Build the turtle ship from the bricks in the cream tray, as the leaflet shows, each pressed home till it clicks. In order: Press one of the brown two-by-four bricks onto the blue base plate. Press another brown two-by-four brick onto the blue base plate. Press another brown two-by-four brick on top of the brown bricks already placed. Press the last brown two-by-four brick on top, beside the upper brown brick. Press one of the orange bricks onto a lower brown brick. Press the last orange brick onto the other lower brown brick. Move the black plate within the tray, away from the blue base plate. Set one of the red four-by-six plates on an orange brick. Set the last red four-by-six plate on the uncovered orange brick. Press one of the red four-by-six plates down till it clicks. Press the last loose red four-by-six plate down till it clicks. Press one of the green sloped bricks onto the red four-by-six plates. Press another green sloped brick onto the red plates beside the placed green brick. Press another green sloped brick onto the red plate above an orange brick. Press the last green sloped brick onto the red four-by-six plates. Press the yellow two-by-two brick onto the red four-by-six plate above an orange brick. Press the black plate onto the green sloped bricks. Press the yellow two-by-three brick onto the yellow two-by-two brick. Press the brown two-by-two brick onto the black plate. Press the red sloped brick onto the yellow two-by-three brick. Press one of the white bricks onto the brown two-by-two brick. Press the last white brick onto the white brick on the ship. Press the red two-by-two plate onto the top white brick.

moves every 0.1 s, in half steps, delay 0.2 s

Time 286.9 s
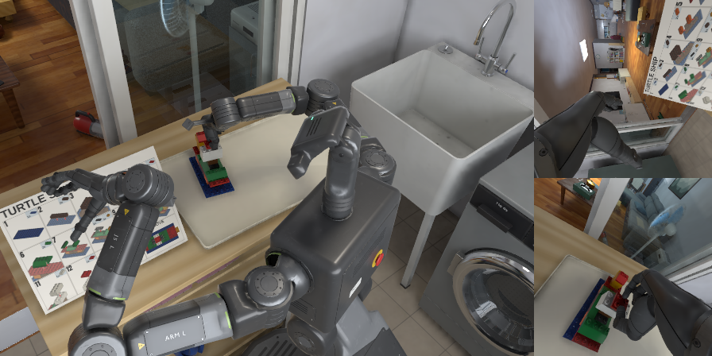C546 R470762539500600500462500592008t518530607i518562608m506545563r490543557l479541552e551723549 L409698413429563467552515416096t515512623i521394624m504394625r487393622l472396602e437715349

hold
R504498501
R505498503
hold
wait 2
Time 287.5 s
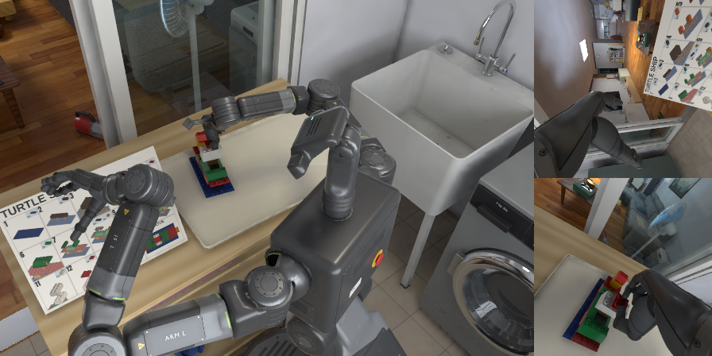C546 R470762539500600500462500592008t518530607i518562608m506545563r490543557l479541552e551723549 L409698413429563467552515416096t515512623i521394624m504394625r487393622l472396602e436715349

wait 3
R502500500502496500500
R502504502502492500500
R502506502502492500500
R502508502
R502510500
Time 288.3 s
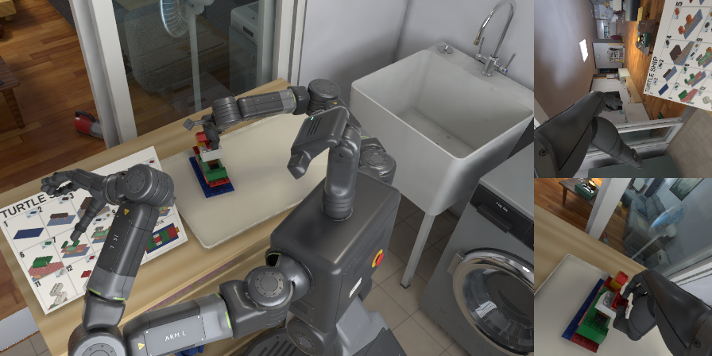C546 R470762540500600501459500591008t518530607i518562608m506545563r490543557l479541552e552724549 L409698413429563467552515416096t515512623i521394624m504394625r487393622l472396602e436715349

R504510499
R504506499
hold
Rt499505498i501493497
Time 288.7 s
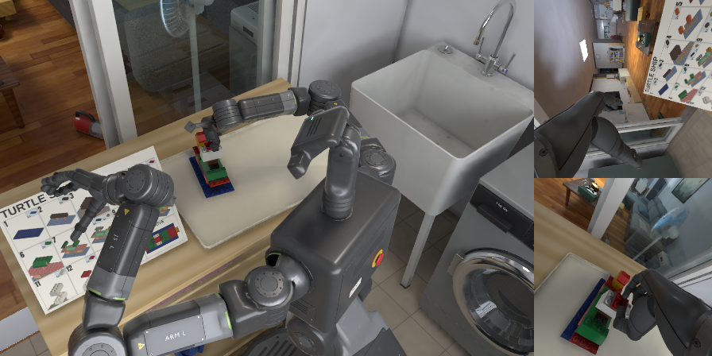C546 R470764540500600501458499591008t518530607i518562608m506545563r490543557l479541552e552725549 L409698413429563467552515416096t515512623i521394624m504394625r487393622l472396602e436715349

Rt499506497i501492496r500500499
Rt500507497i502492496m500500499l500501499
Rt500506497
Rt500507497
